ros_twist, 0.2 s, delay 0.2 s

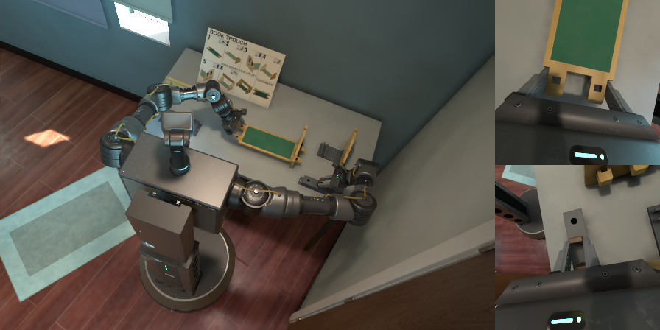R 410 -530 68, 4 58 -82, 100 -7 0, 22. L 543 -79 30, -1 -53 -85, -100 3 0, 97. Base. Camera -431 -277 1569, 47 6 -88, 32 -94 10

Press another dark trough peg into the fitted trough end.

right_twist: {linear: {x: 0.102, y: 0.137, z: 0.035}, angular: {x: 0.05, y: -0.03, z: 0.05}}
right_gripper: {position: 0.000}
left_twist: {linear: {x: 0.000, y: 0.000, z: 0.000}, angular: {x: 0.00, y: 0.00, z: 0.00}}
left_gripper: {position: 0.087}
cmd_vel: {linear: {x: 0.000, y: 0.000}, angular: {z: 0.00}}
